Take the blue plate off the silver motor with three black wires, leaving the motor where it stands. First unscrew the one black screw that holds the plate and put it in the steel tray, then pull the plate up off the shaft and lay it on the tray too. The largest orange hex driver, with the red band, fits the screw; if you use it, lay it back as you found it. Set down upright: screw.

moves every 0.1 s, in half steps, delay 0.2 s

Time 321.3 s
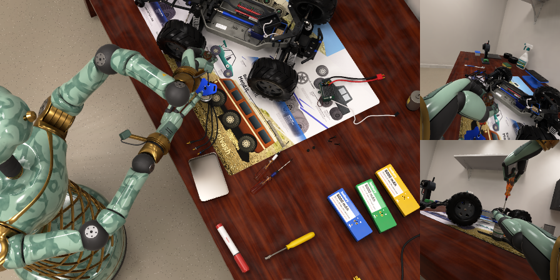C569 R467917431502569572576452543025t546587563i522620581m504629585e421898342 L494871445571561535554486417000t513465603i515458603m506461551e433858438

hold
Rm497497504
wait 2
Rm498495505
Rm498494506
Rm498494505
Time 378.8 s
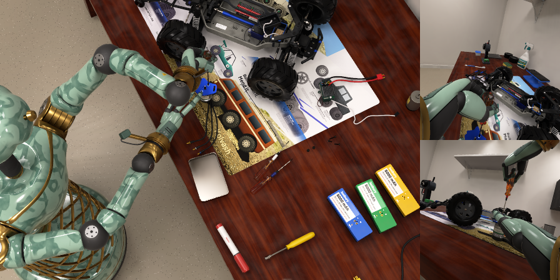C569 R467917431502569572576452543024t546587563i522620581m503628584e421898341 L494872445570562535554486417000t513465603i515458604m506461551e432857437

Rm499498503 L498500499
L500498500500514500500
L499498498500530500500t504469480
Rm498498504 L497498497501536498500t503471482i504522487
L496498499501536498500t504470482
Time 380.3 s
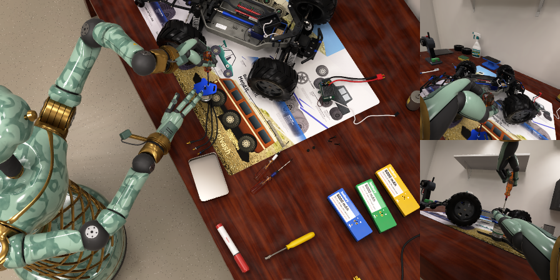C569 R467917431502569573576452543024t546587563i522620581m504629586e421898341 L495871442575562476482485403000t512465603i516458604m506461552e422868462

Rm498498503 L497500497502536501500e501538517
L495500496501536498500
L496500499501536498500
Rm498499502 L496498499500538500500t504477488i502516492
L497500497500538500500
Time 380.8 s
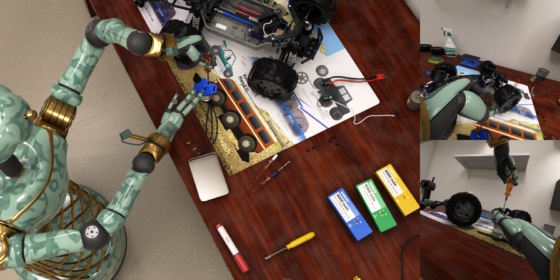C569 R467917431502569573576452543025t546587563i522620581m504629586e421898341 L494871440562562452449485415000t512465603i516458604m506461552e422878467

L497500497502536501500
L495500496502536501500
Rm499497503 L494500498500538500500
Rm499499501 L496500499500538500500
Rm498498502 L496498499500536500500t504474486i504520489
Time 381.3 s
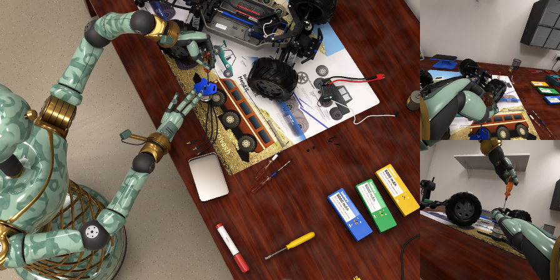C569 R468917431502569573576452543025t546587563i522620581m504629586e421898341 L493871439541562433422485439000t513465603i514457604m506461551e420881469

Rm498499501 L494498498501536498500t504472483i504522487
Rm498499500 L494500498501536498500t505469481i506525485
L496500499502536501500t504474485i504520489
L496500499502538501500t503477488i503516492
Rm498499500 L495500496500538500500t504474486i504519490
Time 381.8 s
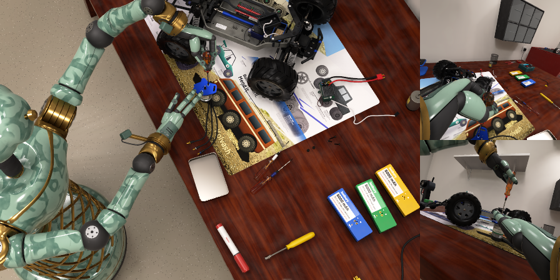C569 R468916430503569573576452543024t546587563i522620581m504628587e421898341 L491871439515562423406486470000t513465603i515458604m506461551e422880468

Rm498499499 L494500498500534500500t504471483i504522487
Rm498499499 L496500499502522499500t505469481i506525485
Rm498499499 L496500499
Rm498499498 Lt504474485i504520489
Rm497500497 Lt503477488i503516492
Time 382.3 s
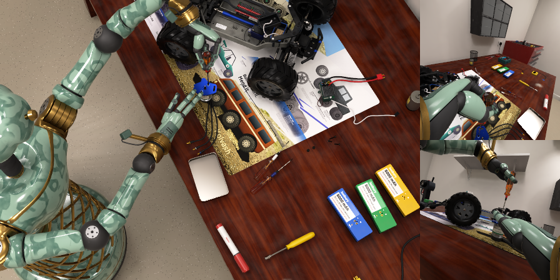C569 R468916430503569573576452543024t546587563i522620581m504628587e421898341 L491871439490562422401486501000t513465603i515458604m506461551e428873460

Rm497500497
Rm498499498 L495502496500500500500
L495504496500498500500
L497506497500486500500
R492500498m499499501 L496504499500470500500t503476487i503518490
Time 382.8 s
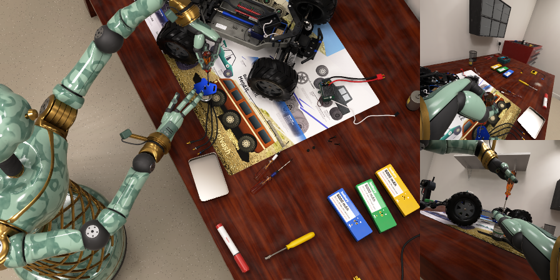C569 R467917431502569572576452543025t546587563i522620581m503629582e421898341 L490871439490562422401486501000t513465603i514458604m506461551e428873460

Rm500500502 L498504499500464500500t504473485i504521488
Rm501500503 L501504498500462500500t505470482i505524485
L501504498500462500500t505469481i505524485
Rm501499503 L501504498500462500500
L498504499499462502500
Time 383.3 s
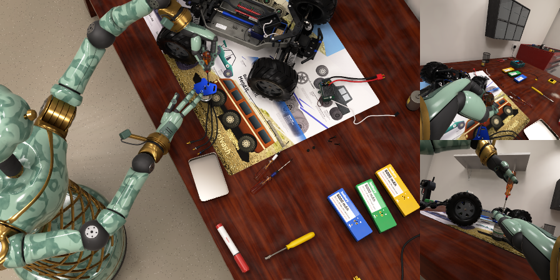C569 R467917431502569572576452543025t546587563i522620581m502630583e421898341 L491872439510562423404486476000t513465603i515458604m506461551e422878467

L500504500498462501500
Rm500498503 L500504500498462499500e503516503
L500504500500462500500
Rm500497503 L500504500500462500500
Rm500497503 L501504498500462500500
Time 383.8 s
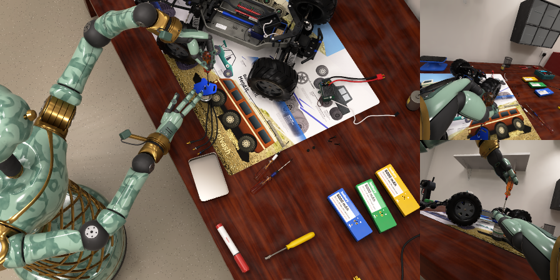C569 R467917431502569572576452543025t546587563i522620581m504630584e421898341 L492872439537562431418486444000t513465603i515458604m506461551e420882469

L500504500499462502500
Rm500498503 L500504500498462501500
Rm500497504 L500504500498462499500
L500504500500462500500
Rm499498503 L500504500500462500500
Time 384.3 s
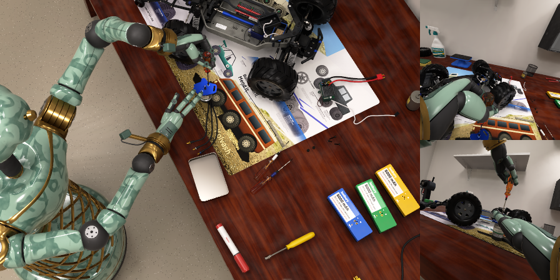C569 R467917430502569572576452543025t546587563i522620581m504629585e421898341 L494872440559562448444486419000t513465603i515458604m506461551e422880468

L500504500500462500500
Rm499497503 L500504500500462500500
Rm499495505 L500504500500462500500
L499504502500462500500
Rm499498502 L499504502498462499500
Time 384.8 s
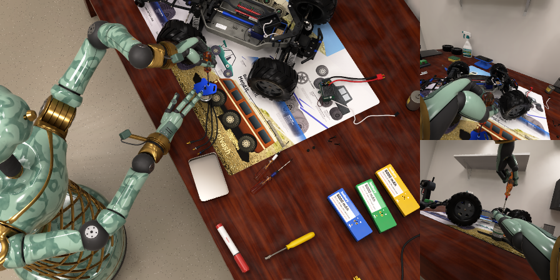C569 R467917430502569573576452543025t546587563i522620581m504629586e421898341 L494872441573562472476486404000t513465603i515458604m506461551e425873463

L499504502498462499500
L499504502500460500500
L500506500500460500500e513470460
L498506499500462500500e508466457
L498504501500462500500e509470455
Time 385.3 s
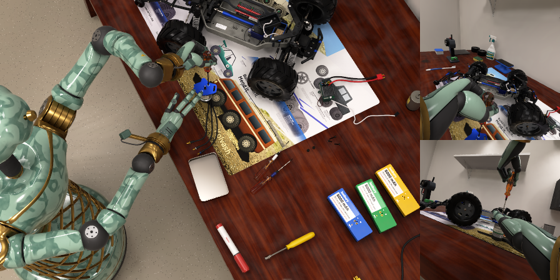C569 R467917431502569572576452543025t546587563i522620581m504629585e421898341 L495872443579562500511486402000t513465603i515458604m506461551e429866455

Rm498497503 L499506502500462500500e510474451
L499506502500462500500e511478447
L499504502498464499500e513484447
L499504502498476499500
hold
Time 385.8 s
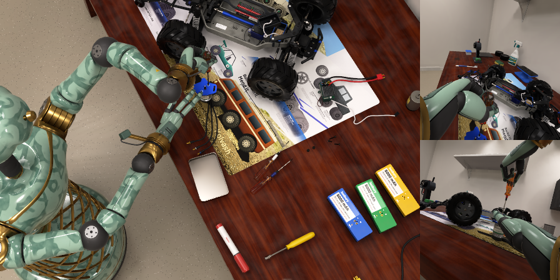C569 R467917430502569572576452543025t546587563i522620581m504629585e421898341 L494872444573562528545486412000t513465603i515458604m506461551e431858442

hold
hold
hold
Rm499497504 L500502500
L500500500500502500500e497496497
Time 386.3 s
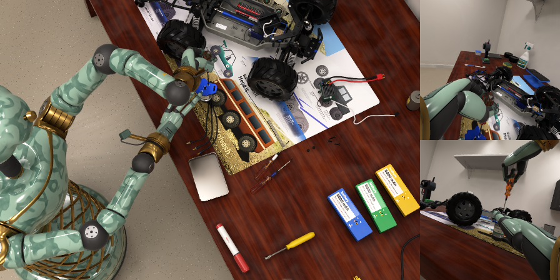C569 R467917431502569572576452543025t546587563i522620581m504629585e421898341 L494872445570562535554485417000t513465603i515458604m506461551e432857437

L500500500500516500500
Rm498497503 L499500498500530500500t504469481
Rm498497503 L497500497500536500500t503471483i504521487
L497500497500538500500t504469481i505524485
Rm498497503 L497500497500538500500t504471483i504522487
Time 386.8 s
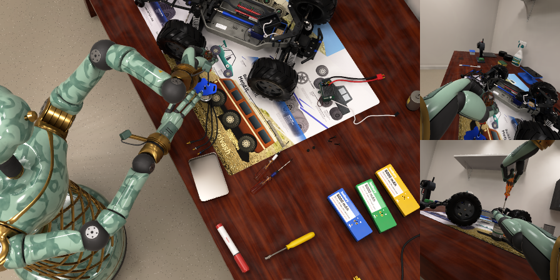C569 R467917430502569573576452543025t546587563i522620581m504629586e421898341 L495872444574562524541486410000t513465603i515458604m506461551e428856444

L497500497500536500500t503474486i503518490
Rm497497503 L497500497500536500500t503477488i502515492
L497500497500538500500
L497500497500538500500t503476487i502517491e495538540
L499500498502536501500t503477488i502516492e504548538
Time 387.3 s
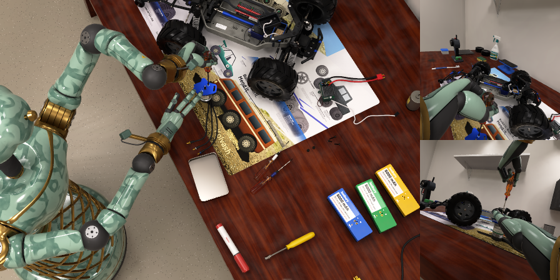C569 R467917431502569573576452543024t546587563i522620581m504629586e421898341 L495872443578562498510485402000t513465603i515458604m506461551e423859453

L499500498502536501500e505548533
L497500497500536500500t503476487i502518491
L497500497500536500500t503477489i503517492e501544525
Rm498498503 L497500497500536500500
L496500499500536500500i503517491e501538517
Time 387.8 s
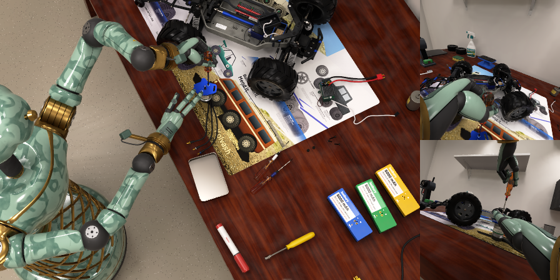C569 R467917431502569573576452543024t546587563i522620581m504629586e421898341 L495872442572563471474485404000t513465603i515457604m506461551e421870463

L497500497500538500500t503474486i504520489
Rm498495505 L497500497500538500500t503477488i504517491
Rm498494505 L497500497501536498500t503474485i504519489
Rm498495504 L497500497501536498500t503477488i503516492
Rm498498501 L494500498500536500500t503475487i503518491
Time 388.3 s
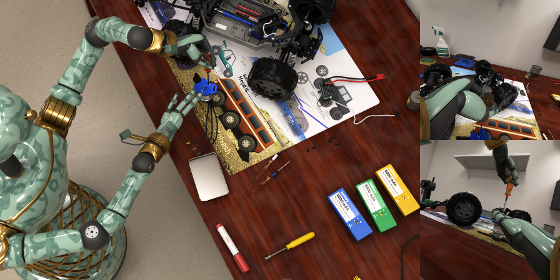C569 R467917431502569573576452543025t546587563i522620581m504629586e421898341 L494871440557563447442485420000t513465603i514458604m506462551e421879468

Rm498498502 L494500498500538500500
Rm498497503 L497500497500538500500i503518490
L497500497502536501500t503477488i503517491
L495500496502536501500i502516491
L495500496500538500500i503516492
